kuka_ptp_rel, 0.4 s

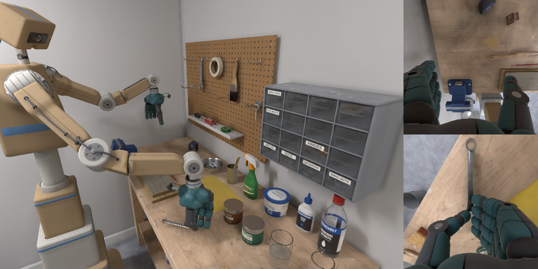R joints 27 43 49 -142 83 122, 509 -602 64, 0 -2 -100, 78 62 -1, 1, tips 0 -14 180, 43 13 184, 14 13 184, -14 13 184, -43 13 184. L joints 54 16 64 18 -116 99, 653 242 273, 0 0 -100, 0 -100 0, 156, tips 0 97 180, 43 -93 183, 14 -93 183, -14 -93 183, -43 -93 183. Torso joints 736. Camera 183 -1260 715, 45 82 -35, 87 -49 -2

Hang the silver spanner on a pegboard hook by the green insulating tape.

R: PTP_REL {A1 0.00, A2 0.07, A3 0.15, A4 0.05, A5 0.14, A6 0.06}
R: GRIP(0.0)
L: PTP_REL {A1 -0.04, A2 -0.02, A3 0.13, A4 -0.01, A5 -0.07, A6 0.03}
